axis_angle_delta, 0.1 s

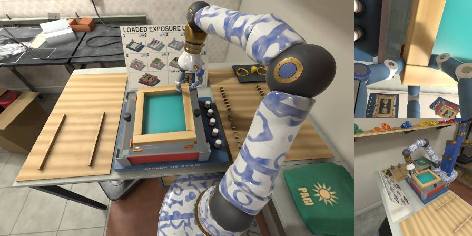R 491 69 150, -13 14 -98, 32 94 9, 29, tips 0 -20 145, 22 13 147, -18 12 146. Base. Head -5 53. Camera 14 145 580, 60 -5 -80, -9 -100 0

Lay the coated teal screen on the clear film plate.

position: -0.8 0.8 -0.3; rotation: 0.68 0.73 -0.07 0.6; gripper: 3.6; thumb: 0.2 3.7 -2.5; index: -4.9 -2.7 -5.9; middle: 4.6 -2.7 -4.8
base: 0.0 0.0 0.0
head: -0.1 0.0
